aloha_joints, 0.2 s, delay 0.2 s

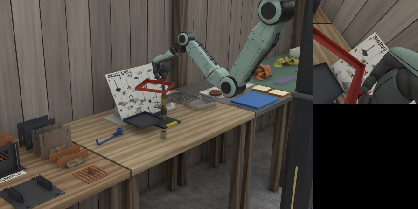R joints 8 22 105 10 -87 -21, 697 -34 269, 10 -8 -99, 97 25 8, 0, tips 16 45 147, 22 64 150, 8 54 75, -16 54 137. Torso joints 710. Base. Camera -634 1687 887, 58 -74 -33, -79 -62 0
[0.135, 0.391, 1.833, 0.176, -1.514, -0.358, 0.00, 0.016, 0.045, 0.147, 0.022, 0.064, 0.150, 0.008, 0.054, 0.075, -0.016, 0.054, 0.137, 0.710, 0.000, 0.000, 0.000]

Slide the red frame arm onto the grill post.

[0.238, 0.390, 1.771, 0.434, -1.555, -0.658, 0.00, 0.025, 0.079, 0.130, 0.030, 0.029, 0.130, 0.008, 0.054, 0.075, -0.017, 0.057, 0.139, 0.710, 0.000, 0.000, 0.000]
